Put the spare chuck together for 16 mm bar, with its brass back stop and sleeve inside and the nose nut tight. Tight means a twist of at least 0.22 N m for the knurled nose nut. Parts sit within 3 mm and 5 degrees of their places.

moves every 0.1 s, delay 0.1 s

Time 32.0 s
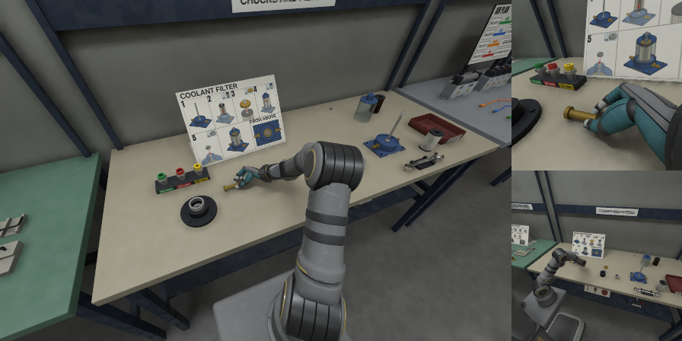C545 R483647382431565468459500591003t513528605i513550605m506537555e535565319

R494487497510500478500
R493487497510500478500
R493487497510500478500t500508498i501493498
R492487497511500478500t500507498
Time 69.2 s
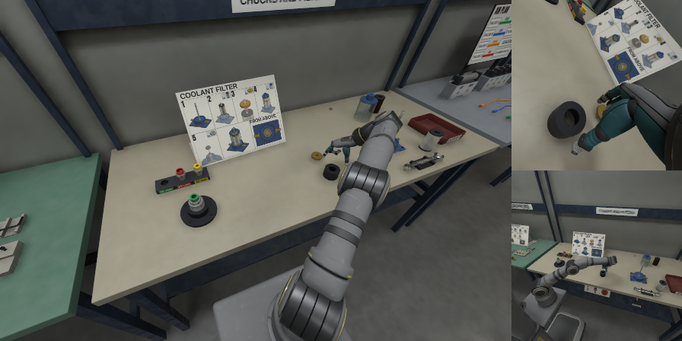C545 R579633399500600500416500555054t512494605i512584605m505537562e558583323

Rt500496499i506504499m499525538
Ri506504499m500547536
Rm501544520
Rm501531505
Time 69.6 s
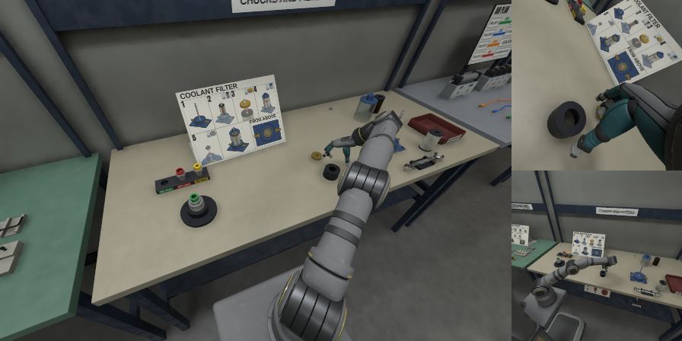C545 R579633399500600500416500555074t512491604i519587605m504568604e558583323

Rm501514500
hold
R499501499t500503501i500496501m500496500
R498505494t500504501i500495501m500496500
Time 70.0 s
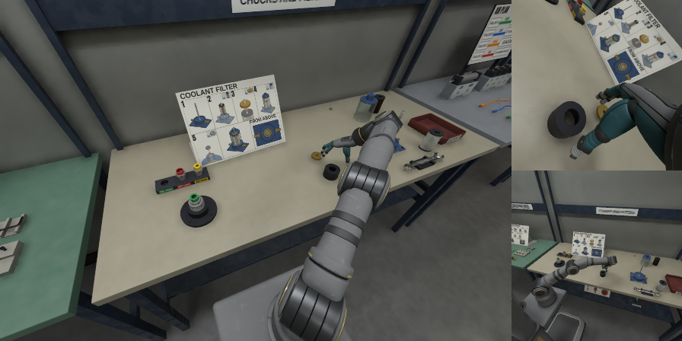C545 R579633399500600500416500555081t512490603i520588605m505589606e558583323

R496510488i500495501m500496500
R495515486t500506500i500499499m500496499
R495518487i500502499m500496500
R496519492t500503500i500503498m500497500
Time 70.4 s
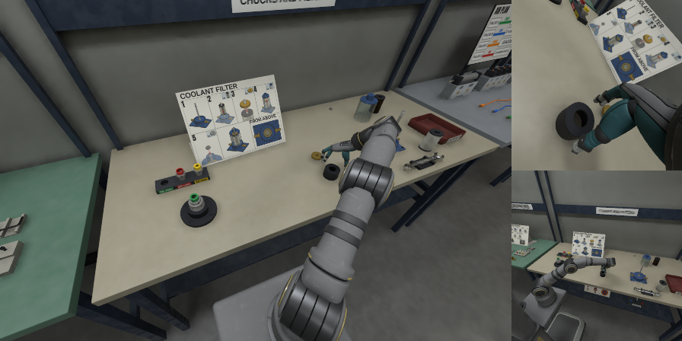C545 R578636395500600500416500555072t512496605i519579607m505583605e556579321

R498517496i501504498
R499514498i501504498
R500511500t500503500i501507498m500499500
Rt500508501i500505499m500497500
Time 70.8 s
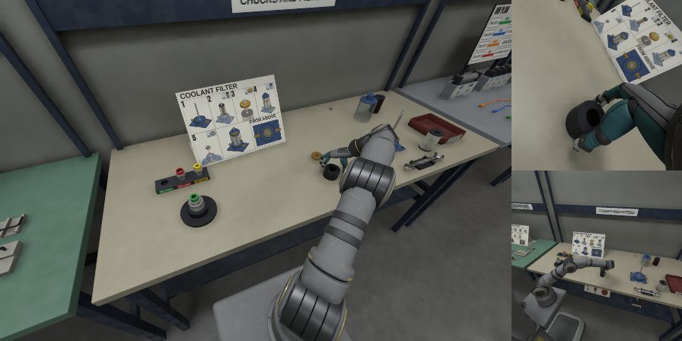C545 R577642394500600500416500555070t512498604i520579607m505581605e556577321

Rt501500500i500504498m500499500
Rt500498500i500501499m500501500
R499500500i500500499
Ri500501499m500501500
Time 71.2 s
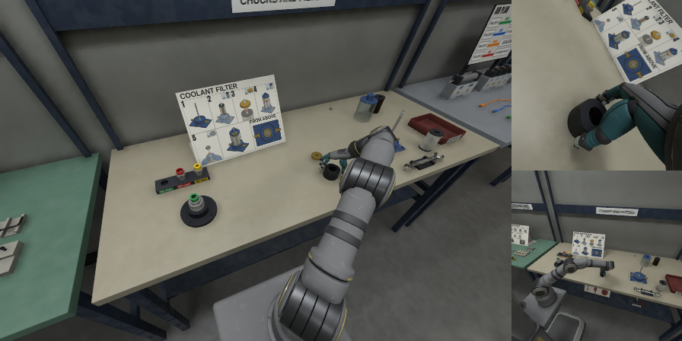C545 R577643394500600500416500555068t513500605i520581607m505580605e556578321

Rt500499500i500503499
Rt500501500i500503498m500499500
Rt500504500i500508498m500495500
hold
Rt500504500m500495500
Rt500503500m500495500
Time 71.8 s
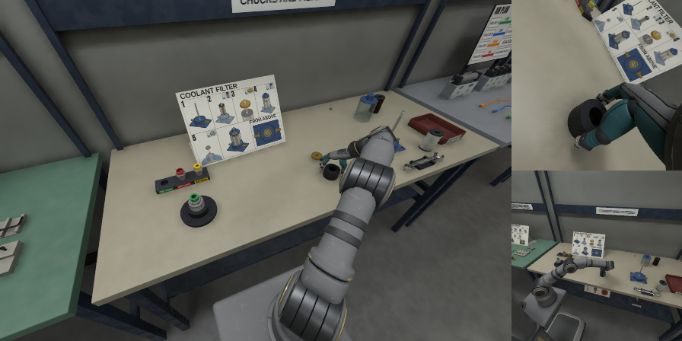C545 R577643394500600500416500555066t513502605i519584606m505577605e556578321

Rt500504500m500495500
Rm500495500
Rt500499500m500495500
Rt500504500i500498501m500497500
Rt501515499i500493502m500494499
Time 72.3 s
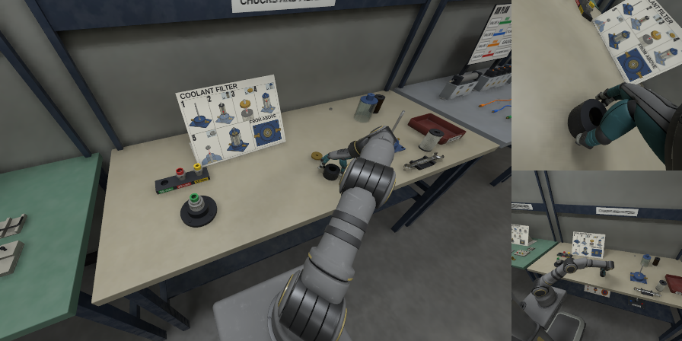C545 R577643394500600500416500555063t513504605i520587605m505571606e556578321

Rt501525498i500488503m500490498
Rt501525497i500489502m500488497
Ri500491501m500485497
R499493500t500522496m500483496
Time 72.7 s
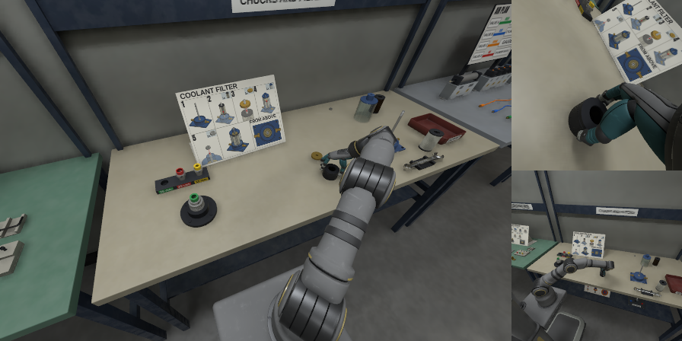C545 R577643394500600500416500555053t513509605i520577608m505573605e556578321

R499483500i500497500
R492472498501497500500
R483463494501493500500
R468461489500487500500
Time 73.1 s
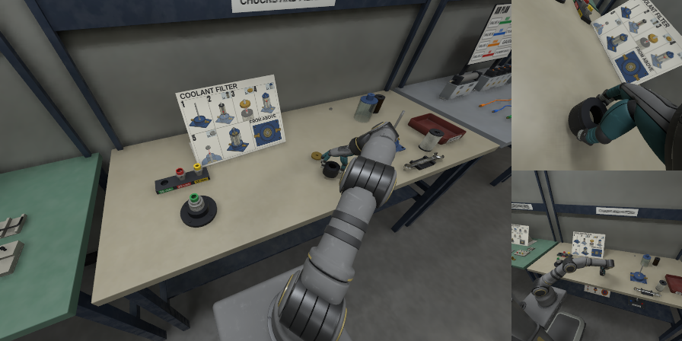C545 R577639394500600500416500554052t514509605i520575607m505573605e556576320

R455462484500482500500
R446465481500478500500
R442467480500476500500
R440470480499475500500
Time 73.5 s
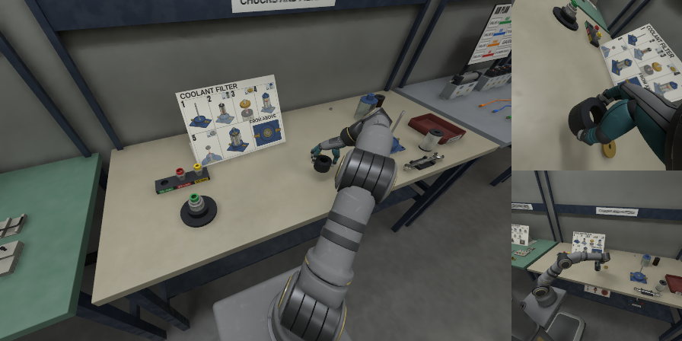C545 R562626389500600501407500536052t514509605i520575607m505573605e550568316

R440473479499475500500
R438476479499475500500
R438480478500475500500
R437484478499475501500
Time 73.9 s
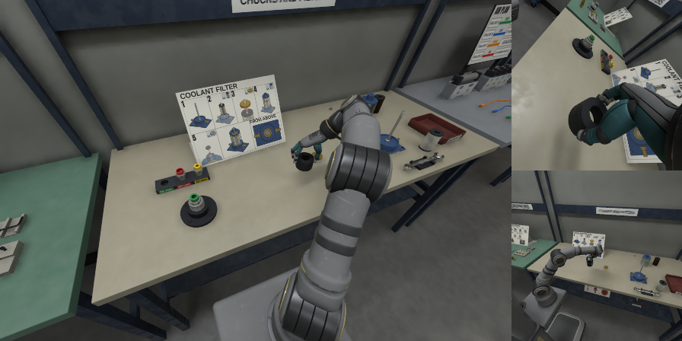C545 R542618383501600500400501509052t514509605i520575607m505573605e542561312

R436489478499475501500
R435493478499476501500
R435496478500476500500
R434498477500476500500
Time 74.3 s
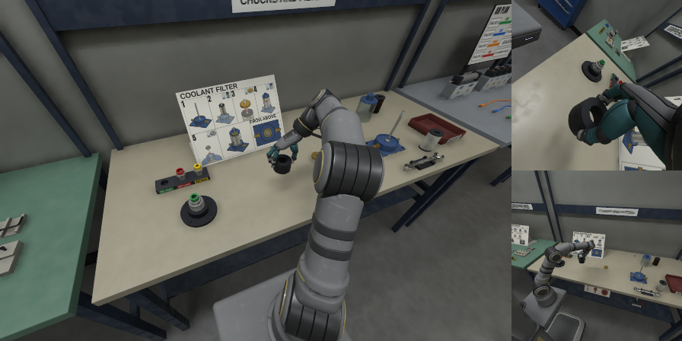C545 R521615376500600500402500481052t514509605i520575607m505573605e535556308

R435498477500475500500
R435499477500475500500t498522496
R435499477499475500500
R434499477499476500500
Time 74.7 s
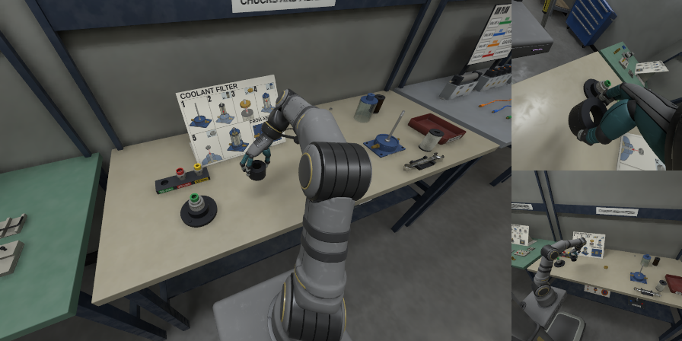C545 R500614369501600501411501455052t513510605i520575607m505573605e529555307

R434499477499476500500
R435499478500476501500
R435499478500476501500
R435499478500476501500
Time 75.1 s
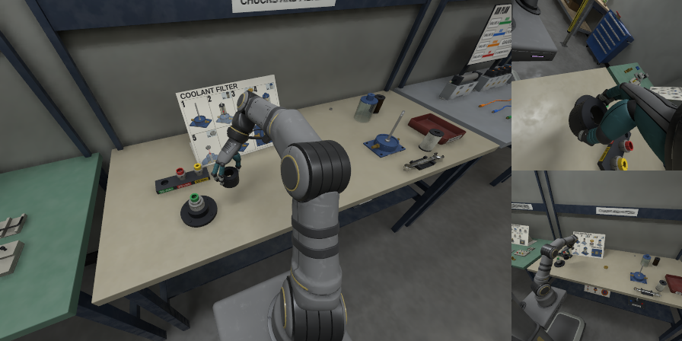C545 R478615362501600500427501432052t512510605i520575607m505573605e523556310

R435500477500476500500
R443506480500478500500
R453515483500482501500
R469522489500488501500t501521496m500482496
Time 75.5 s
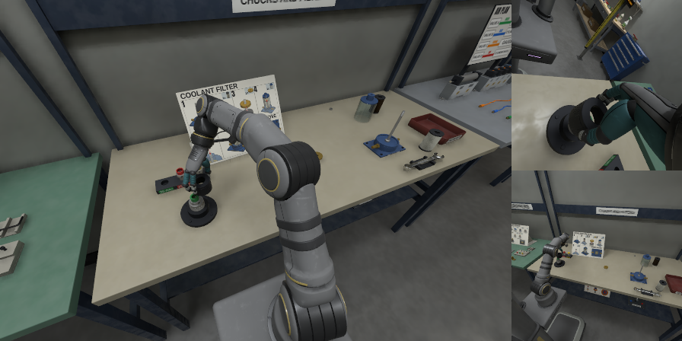C545 R458616356501600500447501415052t512510605i520575607m505573605e514561315

R483524494
R494518498
hold
R501503500
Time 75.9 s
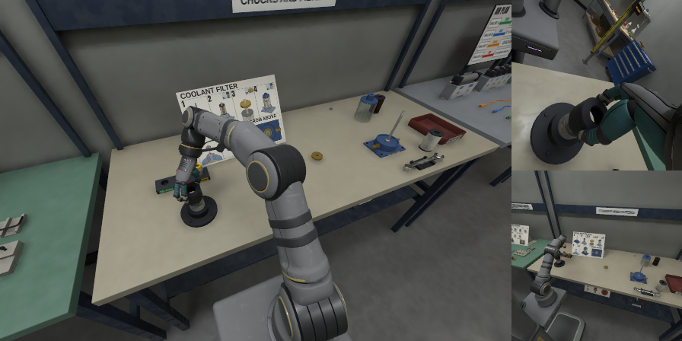C545 R452623354500600500454500411052t512510604i520575607m505573605e509565318

hold
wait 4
R502498500
hold
hold
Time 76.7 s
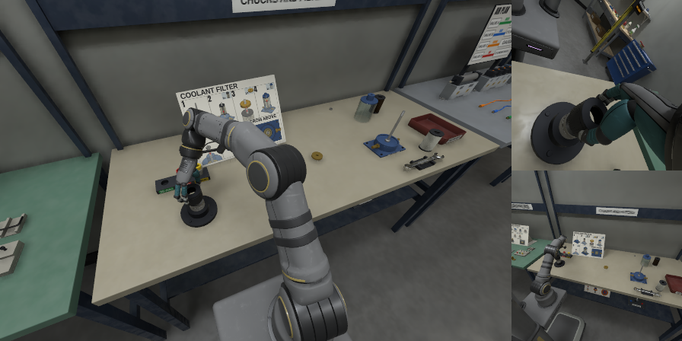C545 R452624354500600500454500411052t512510604i520575607m505573605e509565318

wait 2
R501500500
R501501501
R502503501
R502505501500500501500
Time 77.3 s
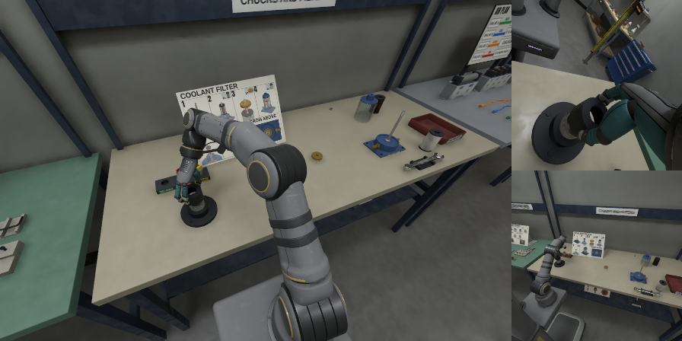C545 R452624354500600500454500411052t512510604i520575607m505573605e510565318

R502506501
R502506501t502521496i499498500
R501506501500500501500
R501506501
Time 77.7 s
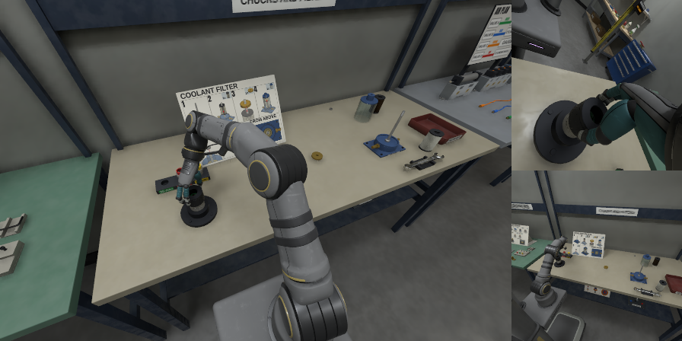C545 R452626354499600500454500411052t513510604i519575607m505573605e510566319

R501506500
R501506500
R501507500t499521497
R501507500
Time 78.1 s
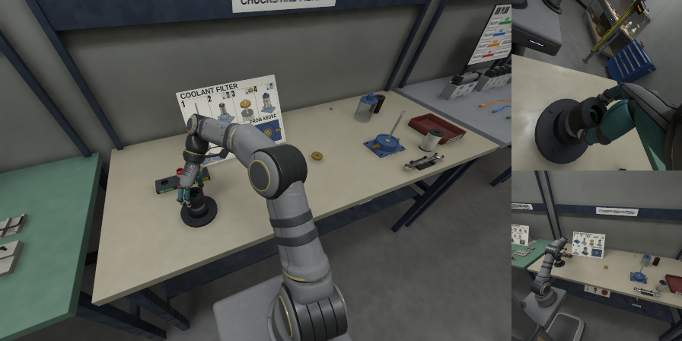C545 R452629354499600500454500411052t514510604i519576607m505573605e510566319

R501506500
R501505500
R501504500
hold
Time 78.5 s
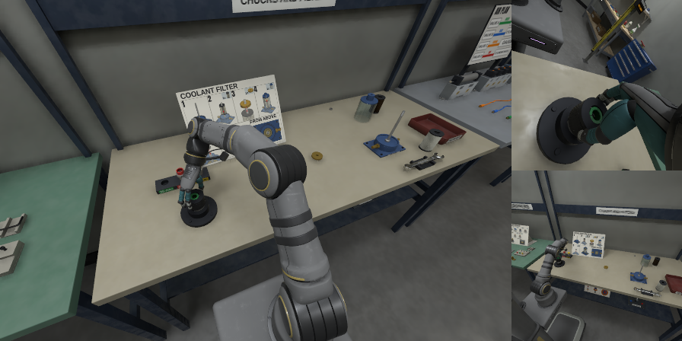C545 R453631354499600500454500411052t513509605i519575607m505573605e510566320

hold
R501500500500503500500
R500501499500507499500
R500501499500512499500
R499501499500519499500
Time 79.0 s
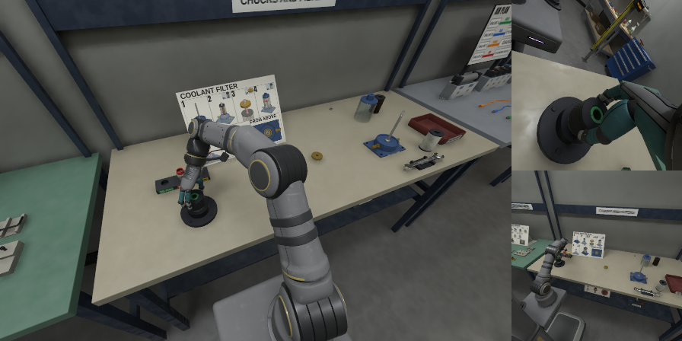C545 R452631354499600500451500413052t513509605i519575607m505573605e510566319

R499501499500535500500
R499501499500551500500
R500501499500563500500
R500501499499569500500
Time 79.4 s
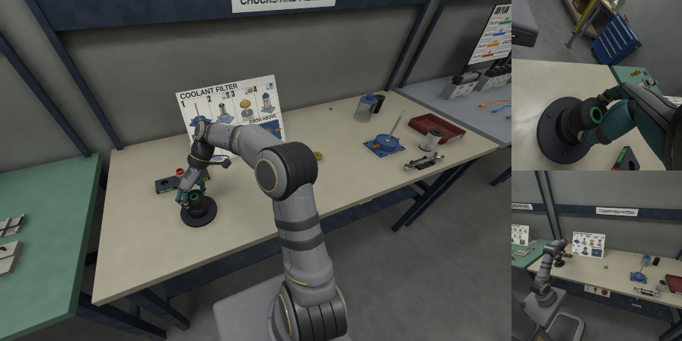C545 R452631354500600501426501433052t513509605i519575607m506572605e514561314

R500501500499571501500
R500501500500570501500t500524496i501500500m499484497
R500501500500565501500
R500501500500558500500
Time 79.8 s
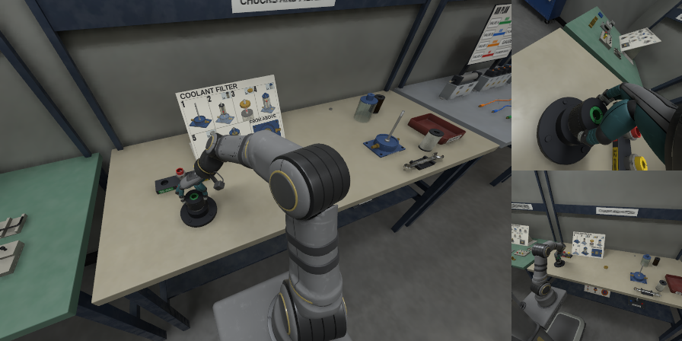C545 R452632354501600500400501494052t512508605i519574607m506572605e517551298

R500501501500552500500
R499501501501545500500
R499501501501540501500t502522496
R499501501501537501500
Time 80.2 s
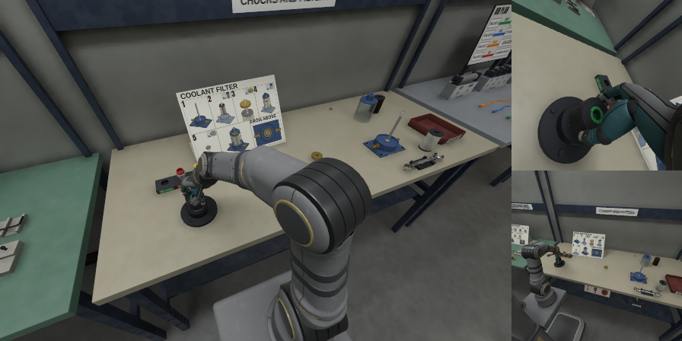C545 R453632354501600499420501561052t512509605i520575607m505572605e518548287

R499501501500537501500
R499501501500541500500
R499501502501546500500
R499501502502552500500
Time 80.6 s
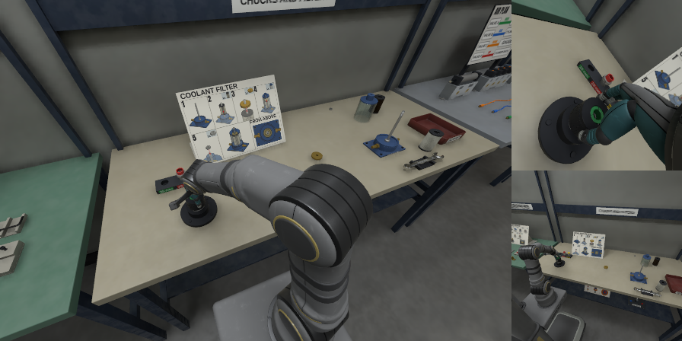C545 R452632354500600499452501588052t512509604i520575607m505573605e516547284

R499500503502559500500
R500500503501565500500
R500500503501569500500
R500501502501571499500t501522497i499497501m500484498
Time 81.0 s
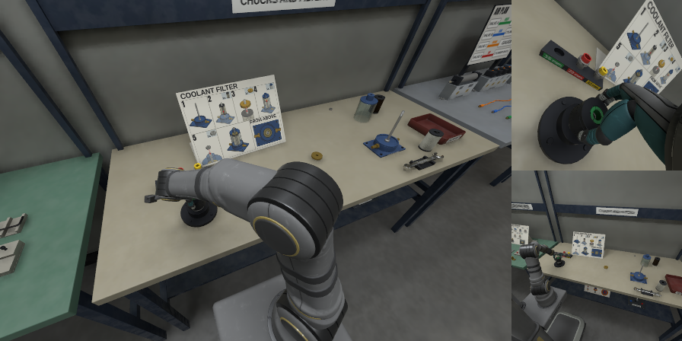C545 R452632354500600499512501599052t512509604i520575607m505572605e509549288

R501501502501571499500
R501501501500571499500
R501501501500571499500
R501501501500571499500
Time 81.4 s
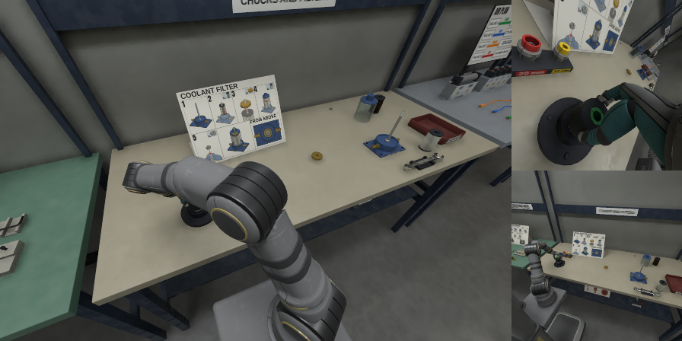C545 R452632354499600500579500561053t512508604i519575608m505571606e495557296

R501501501500571499500
R501501500500563500500
R501501500499542500500
hold
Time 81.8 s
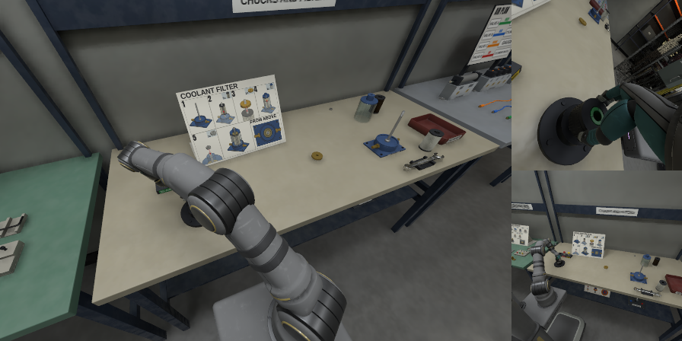C545 R452632354500600501599500488053t512508605i519575608m505572606e485570305

hold
hold
R501501500500501500500
hold
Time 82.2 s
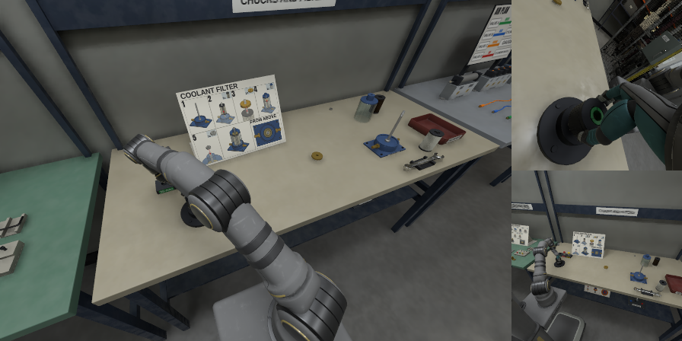C545 R452632354500600500595500470053t512508605i519575608m505572606e484573308

hold
R501499500
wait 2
Rt503523497i500497500m500485497
R501499500
hold
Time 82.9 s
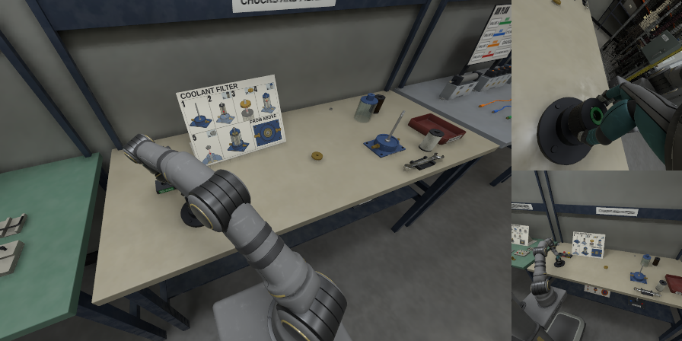C545 R452632354500600500595500470052t513508605i519574608m505572606e484573308

hold
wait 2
R501501501500498500500t500513499i500498500m500491499
R501502501500495500500t500501500i500499500m500499500
R501502501500485500500t500499500i500501500m500501500
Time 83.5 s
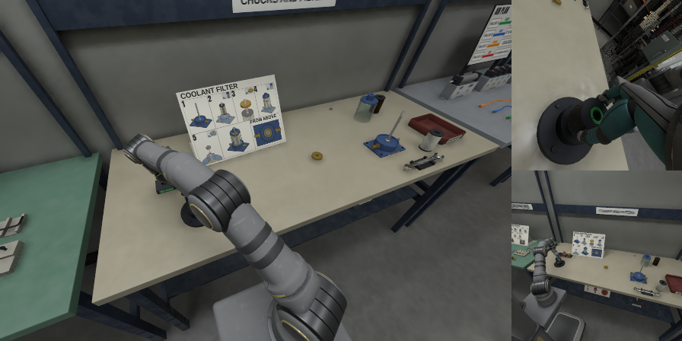C545 R452632354500600500596500471053t513508605i519574608m505572606e484573308

R501502501500473500500t500499500i500502500m500502500
R501501500500458500500t500498500i500503500m500502500
R501500500500445500500
R501499500500437500500i500500501m500501500
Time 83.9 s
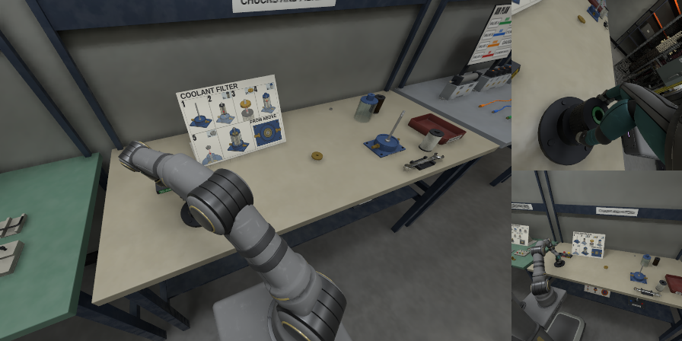C545 R452632354500600500600500502058t514505605i519578607m504574606e486569305

R501499500500433500500
R501499500500432500500i500498500
R501499500501432500500
R501499499501432500500t499501500i501510498m501499500
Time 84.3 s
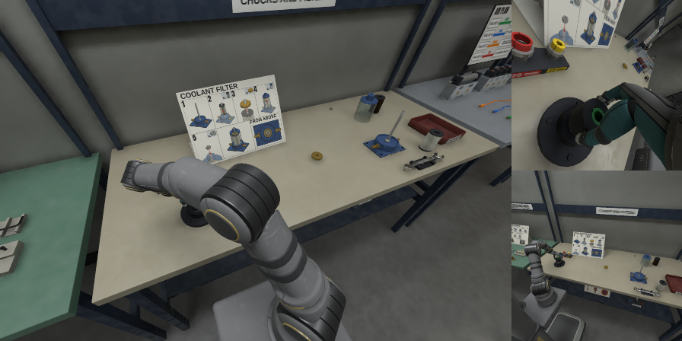C545 R452632354500600500572500569059t514504605i519576608m504575606e495557295

R500499499500432500500t499508500i501508498m501496499
R500499499500431500500t499516499i500503499m501493499
R501499500500433500500t499496500i500502499m500504500
R502499501500442501500t498493500i500499499
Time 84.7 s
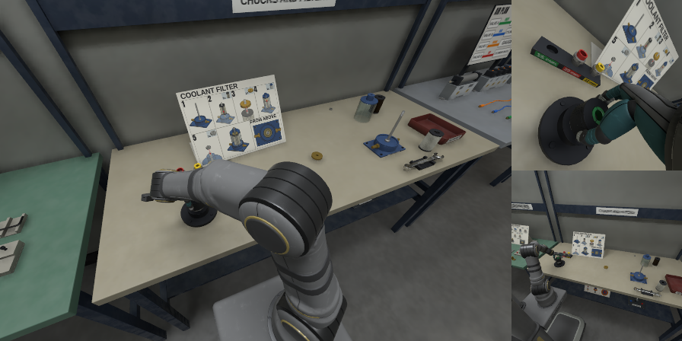C545 R452632354501600499503501600056t514508605i520579607m505573605e508550288

R502499501500452501500t498492499i501500498m500505500
R501499501500460501500t499496499i501501497m500502500
R500498501501463501500t500499500i501502496
R501499503501465501500t500501500i500500498
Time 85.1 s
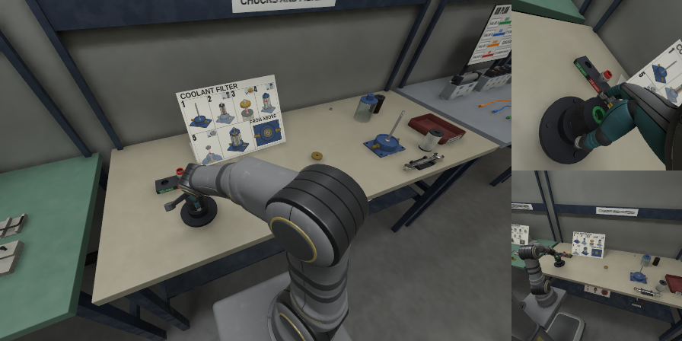C545 R452632353501600499450501587065t512500604i520578605m505578605e516547284

R500499503501464501500i500499500
R500499503500464501500i500498501m500499500
R500499501500459500500e505504521
R499499501500449501500i500499501
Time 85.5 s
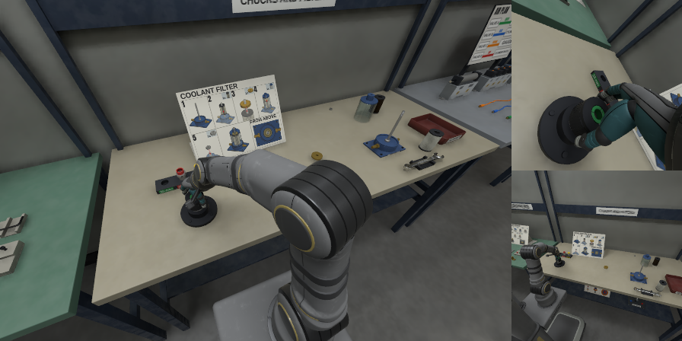C545 R453632354501600500424501565064t513501604i520578605m505578605e517547286

R499498501500440501500
R499498501500434502500
R500498501499432502500
R501499501499431501500
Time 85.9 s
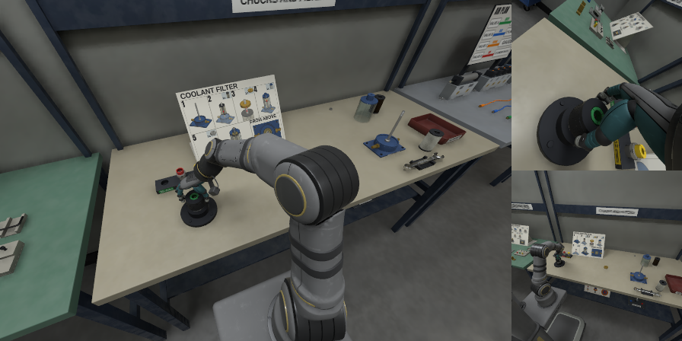C545 R452632354501600501400501500063t513501604i520577605m505577605e519550297

R501500501499431500500
R501501501500431500500
R501501501500432500500
R502501501500432500500
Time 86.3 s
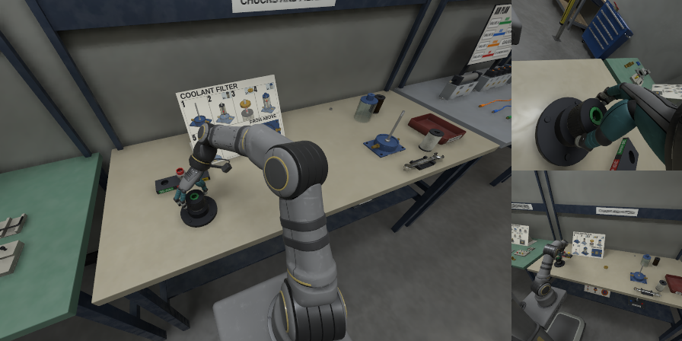C545 R452632354500600500423500437063t513501604i520577606m505577605e517561315

R502501500500432499500
R501501500500432499500
R500501500500442498500
R500500500500462499500
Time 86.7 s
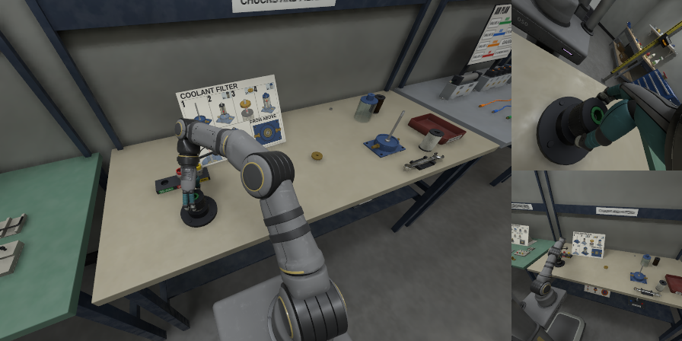C545 R452632354499600500498500400063t513501604i520577606m505577605e506574325

hold
hold
hold
hold
